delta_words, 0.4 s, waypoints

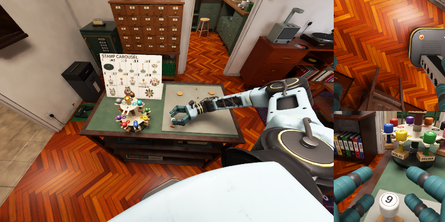R 40 530 357, -94 25 -23, -24 0 97, 36, tips 19 -26 131, 19 26 131, -19 26 131, -19 -27 131. L -509 224 -55, 0 100 -1, 90 0 43, 112, tips 19 66 131, 19 -66 131, -19 -66 131, -19 66 131. Base. Head -26 52. Camera 622, 0 79 61, 100 0 0

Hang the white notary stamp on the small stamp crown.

R left 1 down 4 tipaway 0 close 5t500505500i500495501m500495500r500506500 L right 0 tipaway 0 B500500500
